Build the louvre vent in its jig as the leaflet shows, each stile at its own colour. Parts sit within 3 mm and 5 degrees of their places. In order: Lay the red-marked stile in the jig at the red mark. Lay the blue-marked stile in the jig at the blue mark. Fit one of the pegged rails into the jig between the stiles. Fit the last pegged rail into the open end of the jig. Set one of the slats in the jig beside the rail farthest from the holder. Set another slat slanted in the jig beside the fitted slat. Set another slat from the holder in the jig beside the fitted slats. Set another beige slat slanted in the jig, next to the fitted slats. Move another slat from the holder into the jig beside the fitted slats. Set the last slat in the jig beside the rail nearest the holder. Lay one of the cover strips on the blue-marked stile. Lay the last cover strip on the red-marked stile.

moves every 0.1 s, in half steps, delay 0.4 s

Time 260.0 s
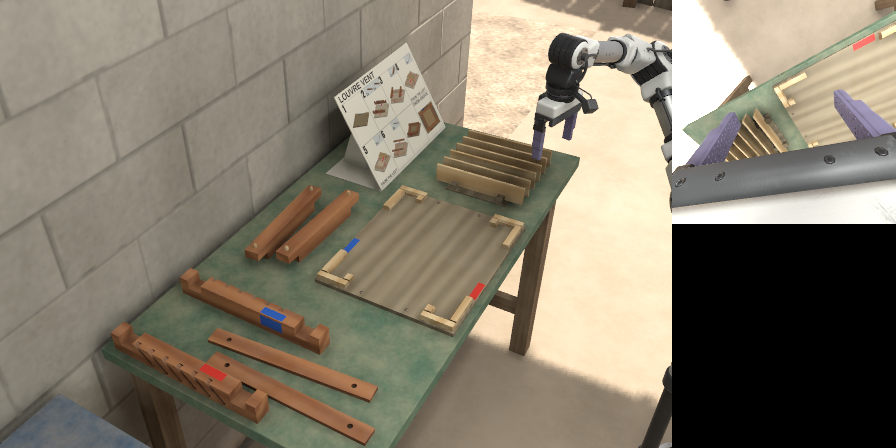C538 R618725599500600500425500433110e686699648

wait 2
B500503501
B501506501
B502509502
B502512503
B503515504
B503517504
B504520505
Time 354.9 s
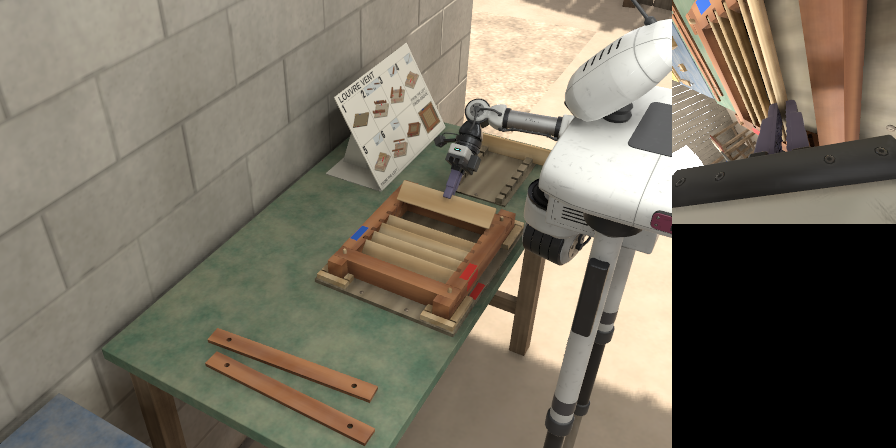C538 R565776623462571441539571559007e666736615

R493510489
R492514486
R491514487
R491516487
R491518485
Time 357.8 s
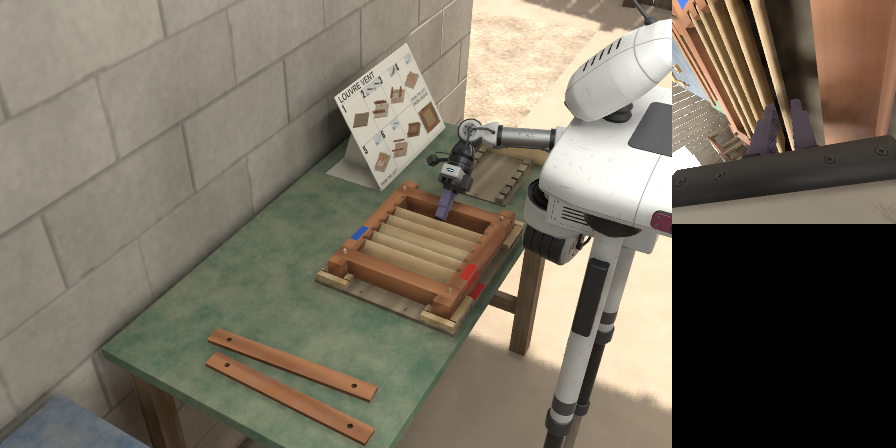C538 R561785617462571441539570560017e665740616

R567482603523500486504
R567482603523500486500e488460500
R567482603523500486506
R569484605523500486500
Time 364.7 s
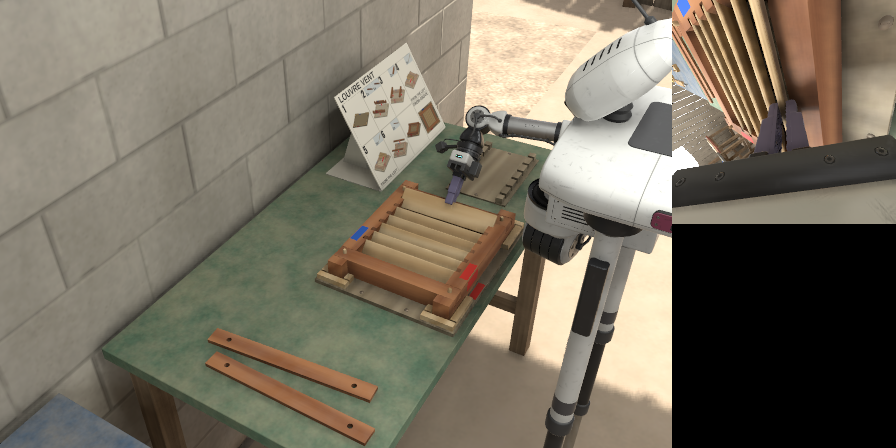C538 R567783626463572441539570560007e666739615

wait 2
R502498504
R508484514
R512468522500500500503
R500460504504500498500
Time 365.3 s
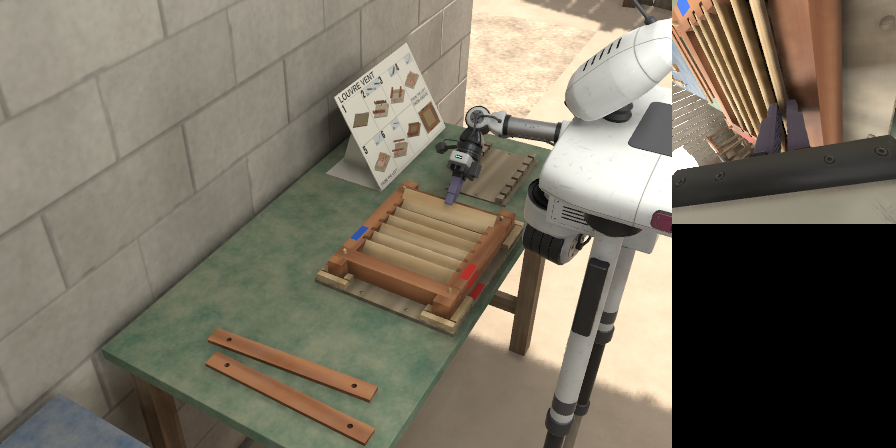C538 R567783626463572441539570560008e666739615

R479464477508500495507
R452476444511498493500
R434492421513498491511
R426500407514498490500
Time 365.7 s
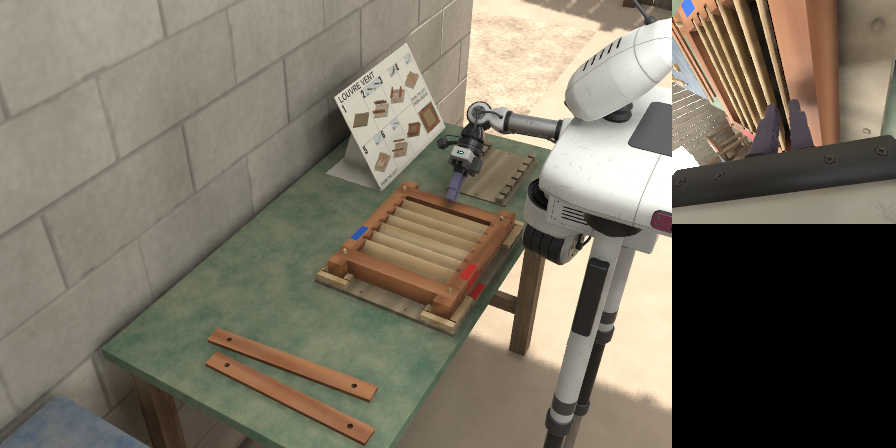C538 R568779628463572441539570560013e666738615

R426502404514498492504
R426502404514498492500
R424502403514498492504
R423502405514498492500
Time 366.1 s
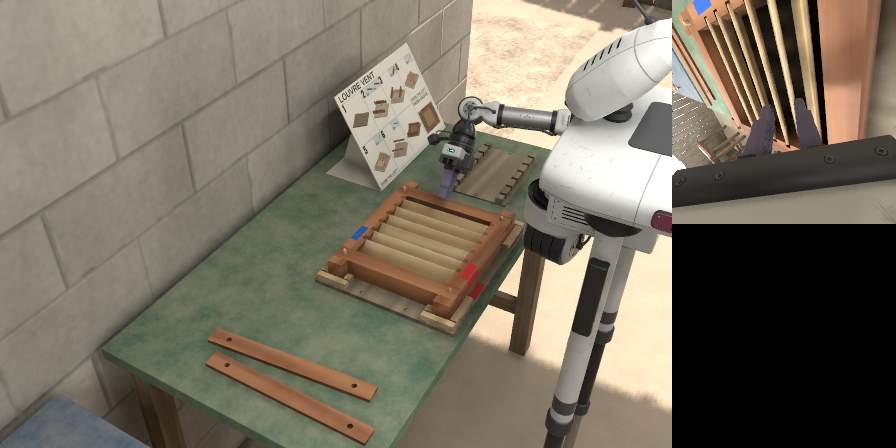C538 R561774621466577445541564565024e662730616

R424500403514498492504e402470533
R426500404514498492500e387498538
R425502406513498494505e373512536
R425502406514498492500e364500526
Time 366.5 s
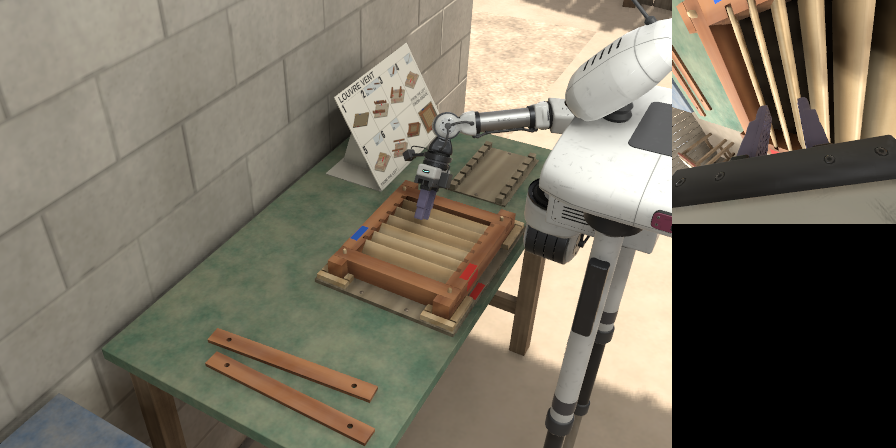C538 R546775601473584453544554571032e649719622

R425500406514500492504e350496510
R425500406514500492500e346500498
R425500406513498494504e344502482
R425502406514498492500e343504468
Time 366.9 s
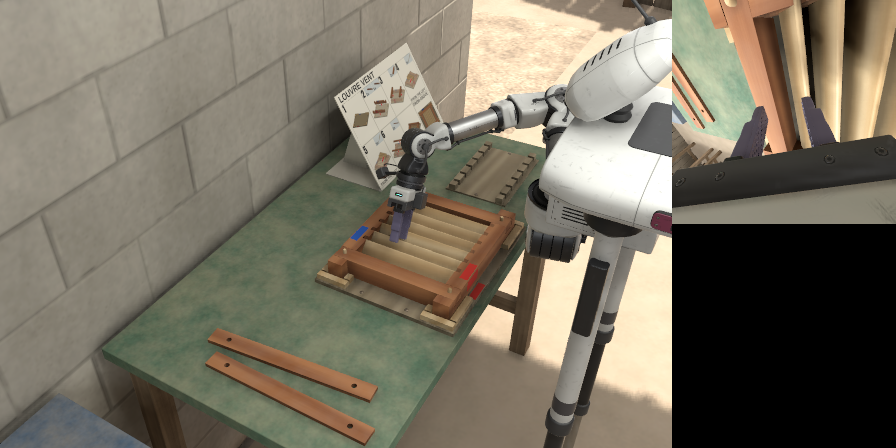C538 R528775579479591463546542578041e625716629

R425502406514498492504e348496450
R426500404516498493500e352506438
R426498404516498493504e361506425
R426500404513498494500e374498412
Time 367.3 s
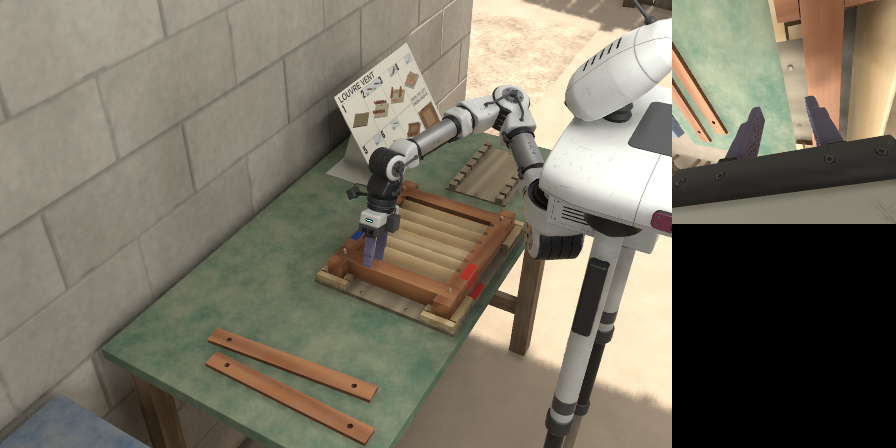C538 R512775560485595472547531582049e593716629

R425500406513498494504e387488398
R425500406516498493500
R426502407516498493504
R429506413513498494500
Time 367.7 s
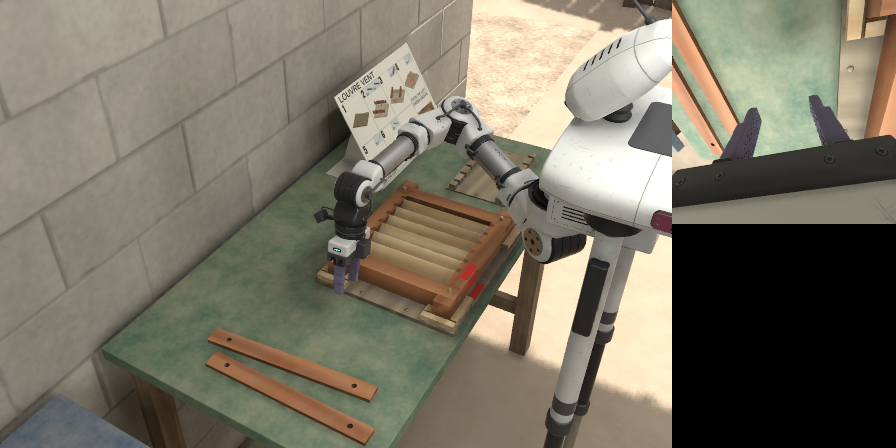C538 R496776540492598483548519586057e562716616

R437512423512498496500
R454522445508498498500
R473528467506500499500
R487520490
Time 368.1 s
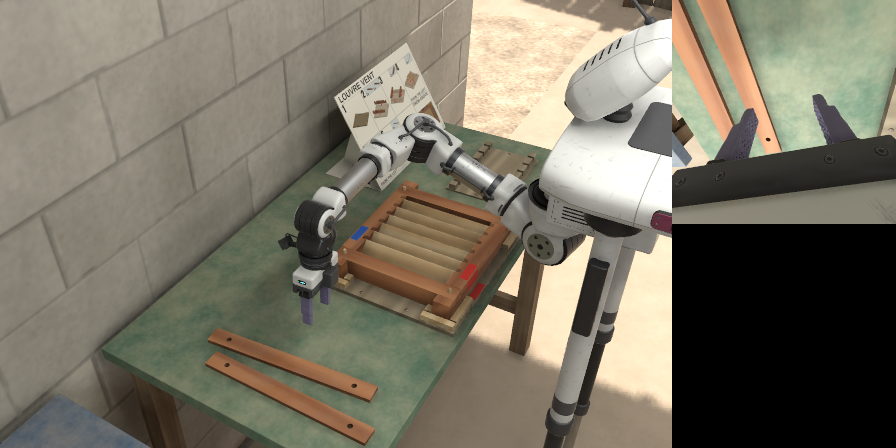C538 R480776520497600493547507588065e539715593

R495508497
hold
hold
R499514502
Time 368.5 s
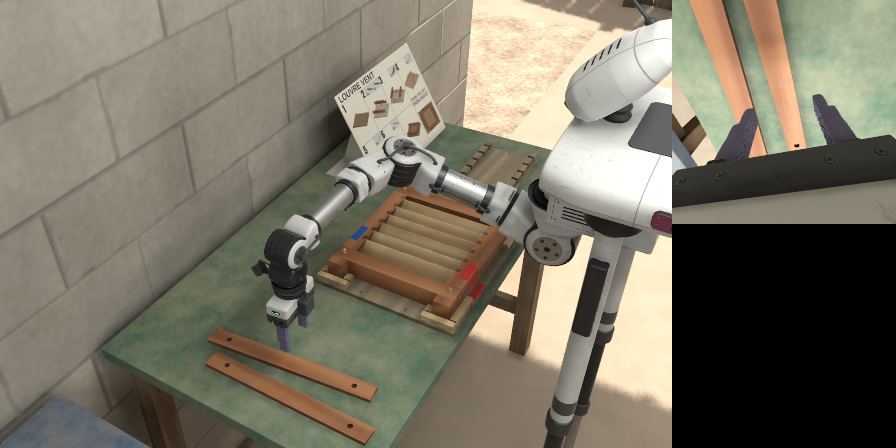C538 R470780508501600500547500588065e529717576

R499530502
R499548502
R499558502500498500500
R499562502
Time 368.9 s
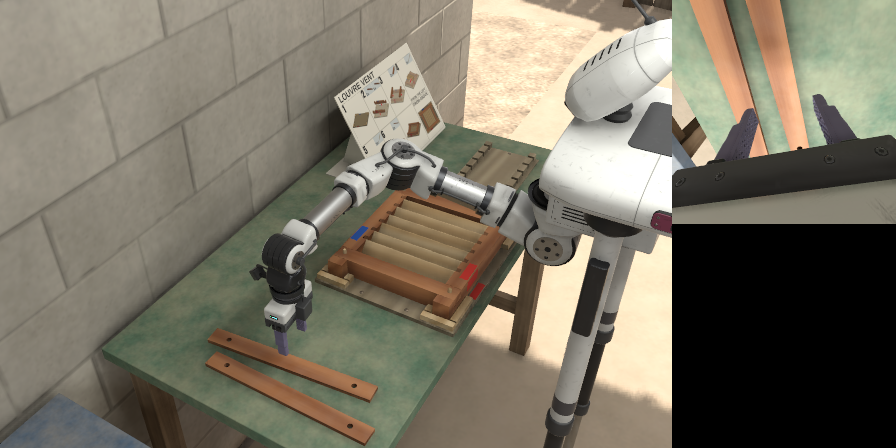C538 R469781507500600500547500588065e528718575

R499560502
R500548500
R500534500500500500460
R500518500500500500460
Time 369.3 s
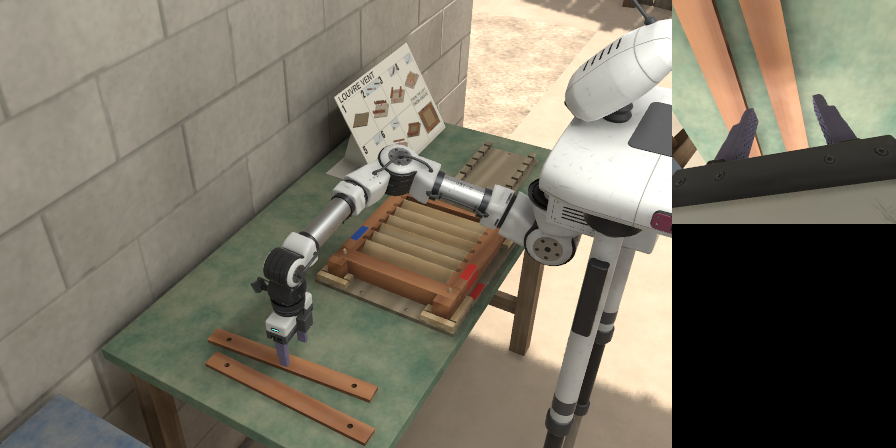C538 R469791508500600500546500589065e527722576

R500506500499500502460
hold
R500500500500500500460
R500500500501500498460
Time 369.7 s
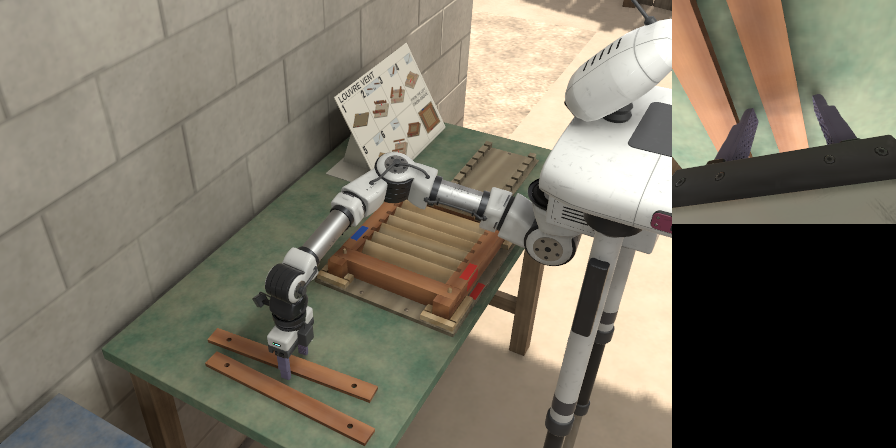C538 R469800508501600500546499589065e526727576

R500496500
R502478501
R502454504
R509430520499492502500
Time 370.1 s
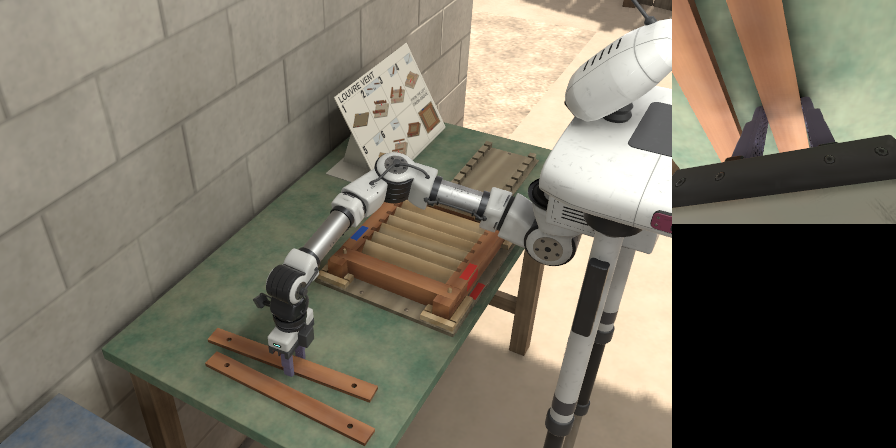C538 R469801508500600500546500589039e526727576

R518422542500484500500
R531434571500474500500
R542458595501466498500
R548478608501460498500
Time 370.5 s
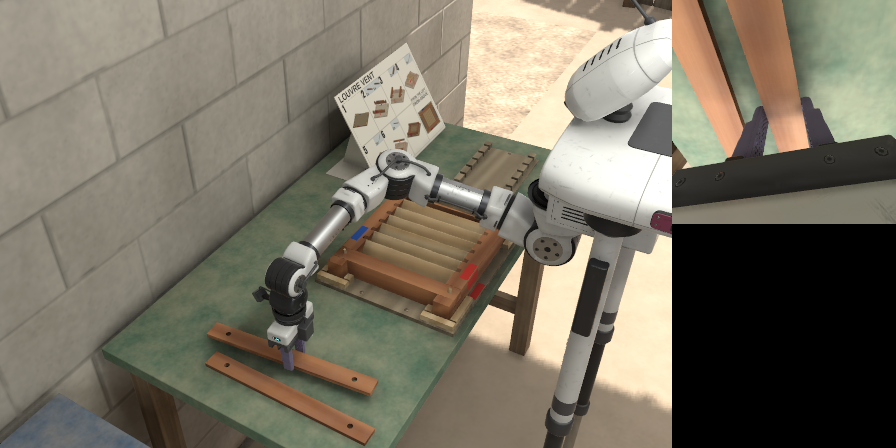C538 R469796508501600500546500589039e527725576

R550486612501458498500
R549490613500456500500
R551492614498456499500
R551492614499458497500
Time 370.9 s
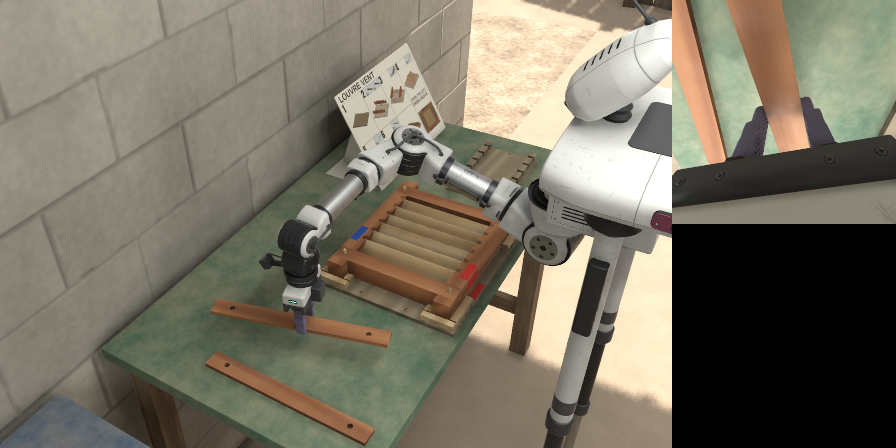C538 R475783522500600500530500595039e535718589

R551492614501458498500e585514575
R549492613500458500500
R551492614500458500500
R551492614501458498500
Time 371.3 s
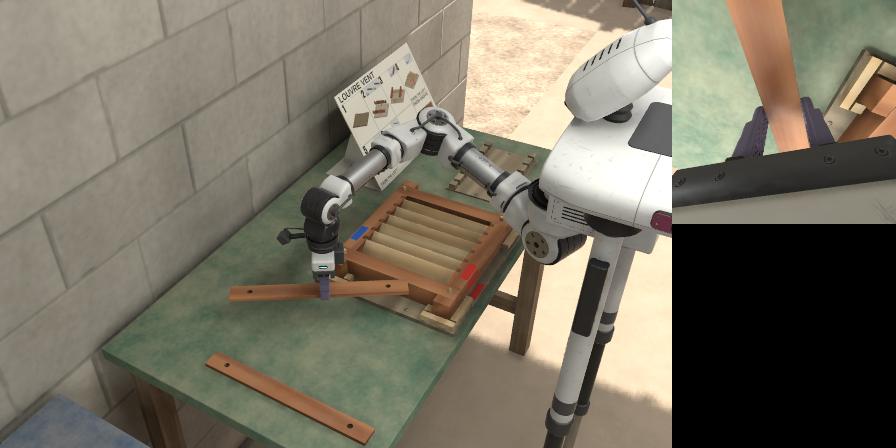C538 R487781548500600500495500600039e550717608

R549492613501458498500
R549492613501458498500
R551492614500458500500
R549492613500456500500
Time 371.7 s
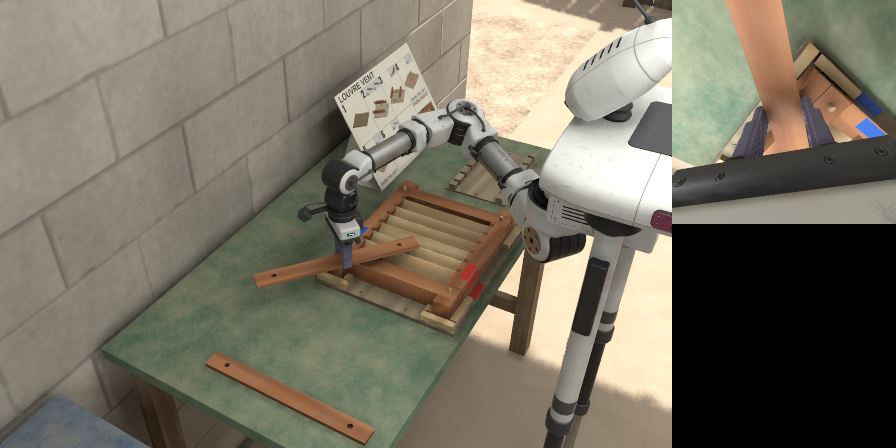C538 R498779572500600500465500594039e569720622

R549492613500458500500
R548498605502460501500
R542506595503464499500
R530516568501474498500
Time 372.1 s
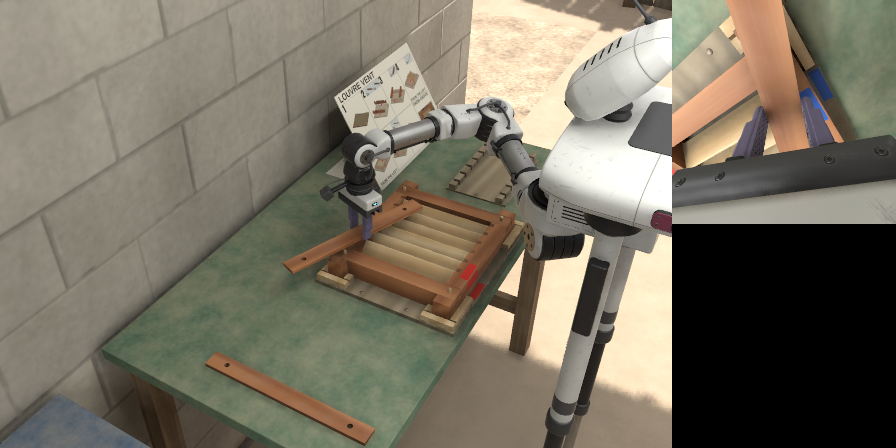C538 R508777592500600500441500581039e589723630

R518524542501484498500
R507518519
R501506506500498500500
hold
